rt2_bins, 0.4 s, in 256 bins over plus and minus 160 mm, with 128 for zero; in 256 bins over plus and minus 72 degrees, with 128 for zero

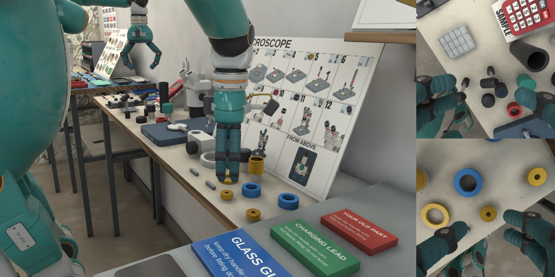R 345 -421 62, 0 -1 -100, -59 -81 1, 38, tips 0 -28 145, 12 27 147, -12 27 147. L 428 295 172, 0 0 -100, 86 -51 0, 57, tips 0 38 136, 12 -37 137, -12 -37 137. Base. Camera 34 -898 305, 46 83 -31, 87 -49 0

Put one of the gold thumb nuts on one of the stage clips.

0 128 128 122 128 128 127 177 128 128 128 128 128 128 128 128 128 128 128 128 128 128 128 138 128 128 128 128 128 128 128 128 128 128 128 128
